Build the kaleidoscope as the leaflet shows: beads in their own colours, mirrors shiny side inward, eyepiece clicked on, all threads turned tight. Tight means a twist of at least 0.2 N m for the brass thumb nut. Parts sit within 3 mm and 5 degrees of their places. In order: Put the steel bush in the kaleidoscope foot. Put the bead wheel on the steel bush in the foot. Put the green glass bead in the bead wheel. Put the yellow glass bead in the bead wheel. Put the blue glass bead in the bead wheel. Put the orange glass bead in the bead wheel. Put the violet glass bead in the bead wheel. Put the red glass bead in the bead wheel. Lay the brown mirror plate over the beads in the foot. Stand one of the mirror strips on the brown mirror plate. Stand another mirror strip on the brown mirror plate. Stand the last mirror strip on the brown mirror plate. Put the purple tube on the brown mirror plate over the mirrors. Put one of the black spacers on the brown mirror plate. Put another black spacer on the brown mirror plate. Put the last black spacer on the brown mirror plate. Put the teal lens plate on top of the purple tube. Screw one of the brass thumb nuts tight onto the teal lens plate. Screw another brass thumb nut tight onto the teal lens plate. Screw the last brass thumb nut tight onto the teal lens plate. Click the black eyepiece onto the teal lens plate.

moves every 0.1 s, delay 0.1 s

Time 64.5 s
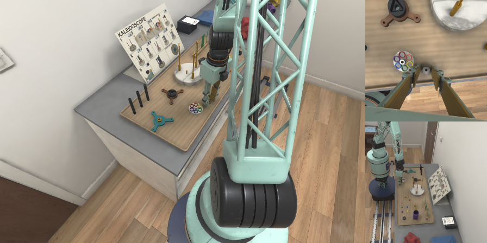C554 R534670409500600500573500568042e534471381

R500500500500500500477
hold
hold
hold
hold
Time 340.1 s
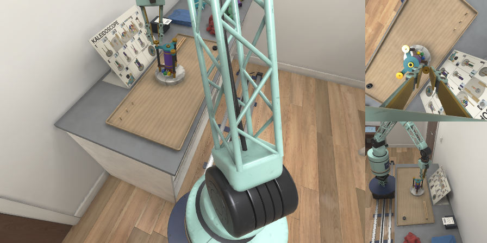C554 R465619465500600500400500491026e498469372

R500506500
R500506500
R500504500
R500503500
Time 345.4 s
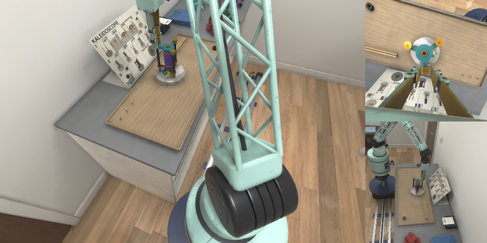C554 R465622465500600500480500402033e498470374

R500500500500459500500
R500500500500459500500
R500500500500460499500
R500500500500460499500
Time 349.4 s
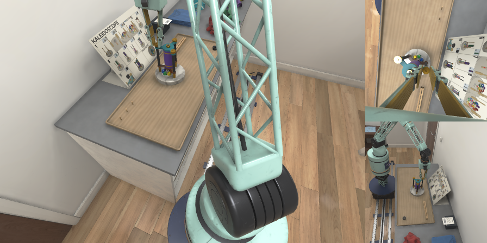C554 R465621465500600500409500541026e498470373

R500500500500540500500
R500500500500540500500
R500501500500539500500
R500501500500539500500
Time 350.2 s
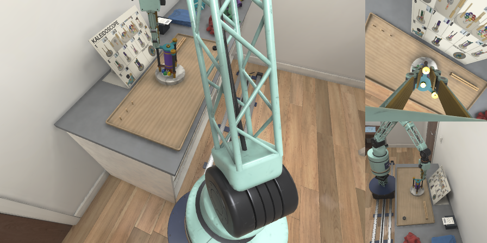C554 R465622465499600501508499600026e498469373

R500501500500540499500
R500500500500539499500
R501500500500540500500
R501500500500540501500
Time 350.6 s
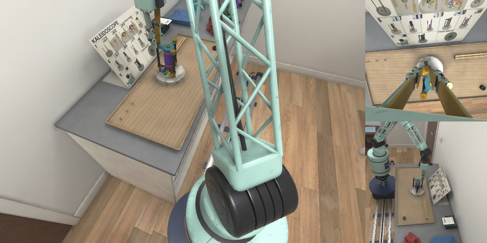C554 R464622465501600501564499577026e497470373

R501501500500540500500
R501500499500540500500
R500500499500541500500
R501500499500541500500
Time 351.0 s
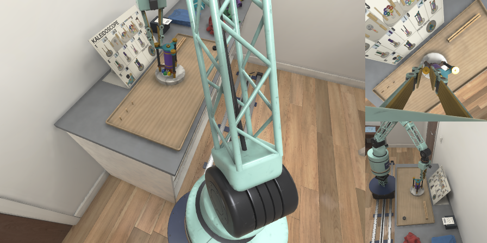C554 R465622465500600501597499526026e498469373

R500500500499541500500
R501500499499541501500
R500500499500541500500
R500500499500540500500
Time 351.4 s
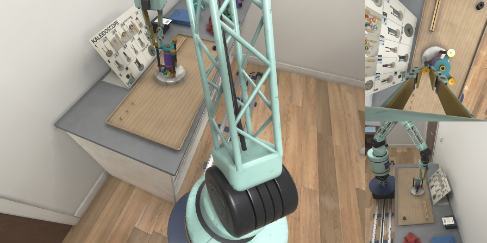C554 R465622465500600500593500464026e497470374

R500500499500540500500
R500500499500541501500
R500500499500541501500
R500500499500541501500
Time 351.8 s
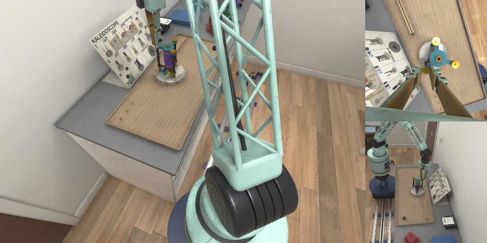C554 R465622465501600500555500416026e497470373

R500500499500541500500
R500500499500540500500
R500500500500540501500
R500500500500541501500
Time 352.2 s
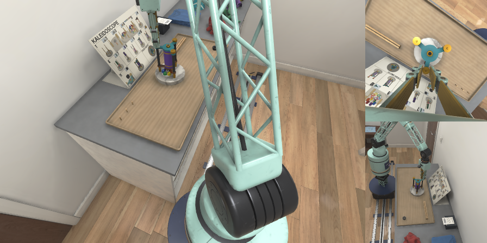C554 R465622465501600500496500400026e497470374

R500500500500541500500
R499500500500541500500
R500500500500541500500
R500500500500541500510
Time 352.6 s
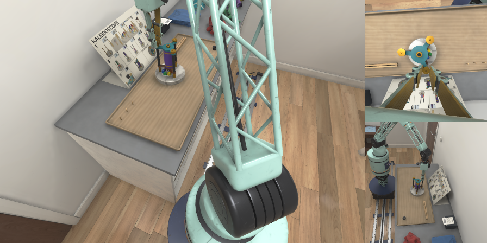C554 R465622465500600500438500422026e497470374

R500500500500530500507
R500500500500513501500
hold
hold
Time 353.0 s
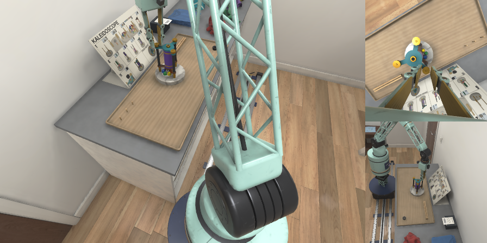C554 R465622465500600500415500448033e498470374

R499500500500489500500
R500500500500472499500
R500501500500461499500
R500501500500459500500
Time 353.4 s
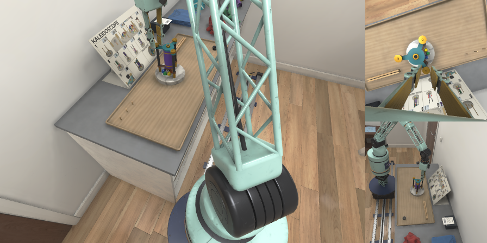C554 R465622465500600500432500426033e498470374

R500500500500459500500
R500499500500459500500
R500500500500459500500
R500500500500460500500
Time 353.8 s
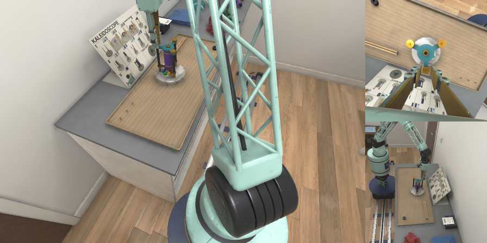C554 R465622465500600500489500401033e497470374

R500500500500460500500
R500500500500459500500
R500500500500459500500
R500500500500460500500
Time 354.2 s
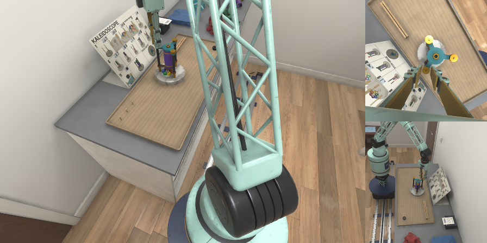C554 R465622465500600500549500413033e497470374

R500500500500460500500
R500500500500459500500
R500500500500459500500
R500500500500459500500
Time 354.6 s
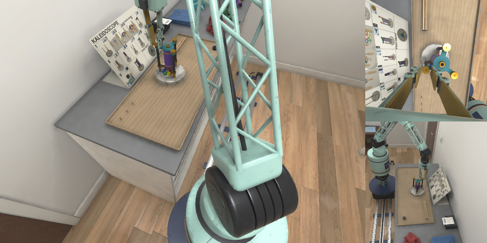C554 R465622465500600500591500458033e498470374

R500500500500460500500
R500500500500460500500
R500500500500459500500
R500500500501459500500
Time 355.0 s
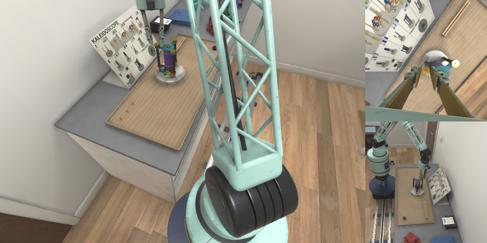C554 R465622465500600500598500518033e498470374

R500500500501460500500
R500500500500461499500
R500501500500461499500
R500500500500460500500
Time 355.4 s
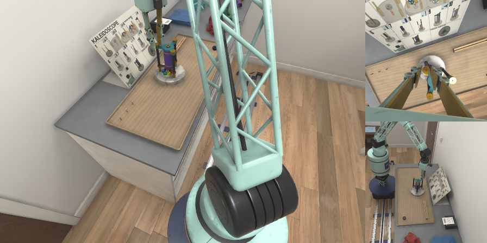C554 R465622465500600501570499572033e498470373

R501499500500460500500
R500500501500459500500
R500501500500459500500
R500500500500460500500
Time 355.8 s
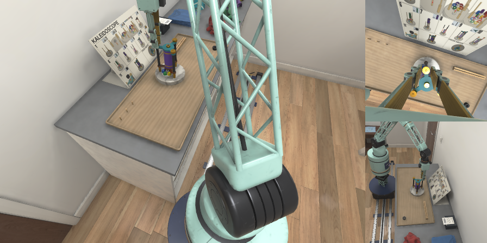C554 R465622465500600501515500599033e498470373

R500500500500460500500
R500500500500460500500
R500500500500461500500
R500500500500461500500
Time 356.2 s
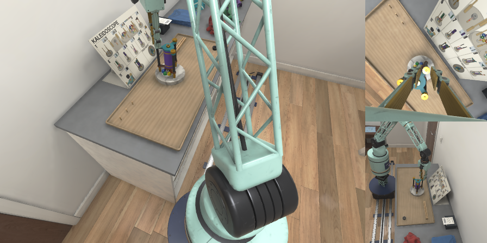C554 R465622465499600500455500589033e498470374

R500500500500460500500
R500500500500459500500
R500500500501459500500
R500500500501464500500
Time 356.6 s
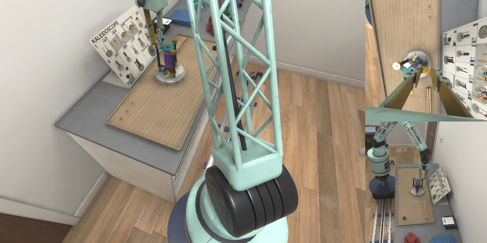C554 R465622465499600500412500547033e498470374

R500499500500480500500
hold
hold
R500500500500500500484
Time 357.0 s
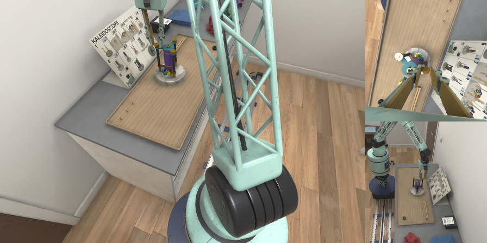C554 R465622465499600500403499523033e498470374

hold
hold
hold
hold
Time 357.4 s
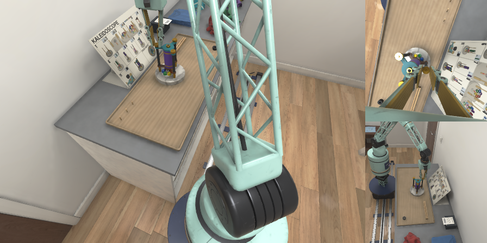C554 R465622465499600500403499522026e498470374

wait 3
R500500500500518500500
R500500500500535500500
R500500500500541500500
R500500500500541500500
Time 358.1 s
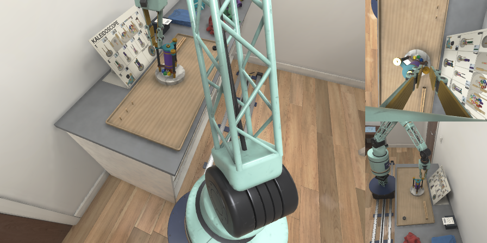C554 R465622465500600500412499547026e498470374

R500500500500540500500
R500500500500539500500
R500500500500540500500
R500500500500540500500
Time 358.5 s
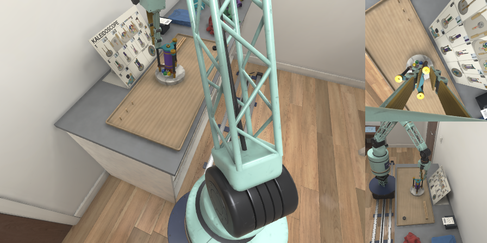C554 R465622465500600501455499589026e498470373

R500500500500541500500
R500500500500540501500
R500500500500539501500
R500500500500539500500
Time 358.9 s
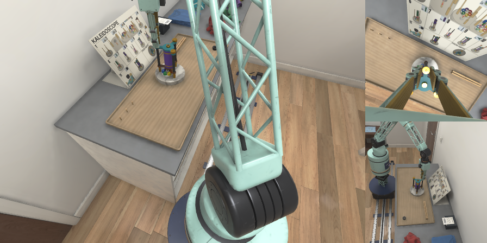C554 R465622465500600501515499599026e498470373

R500500500500539500500
R500500500500539500500
R500500500500540501500
R500500500500541500500
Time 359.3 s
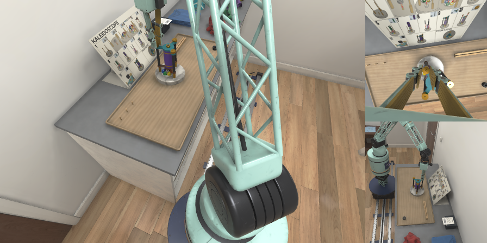C554 R465622465500600501568499573026e497470373

R500500500500540500500
R500500500500539500500
R500500500500540501500
R500500500500541501500
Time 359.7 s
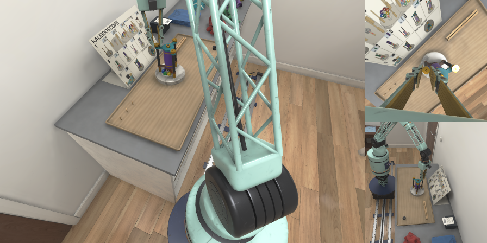C554 R465622465501600501598499521026e497470373

R500500500500541501500
R500500500500540500500
R500500500500540501500
R500500500500541501500
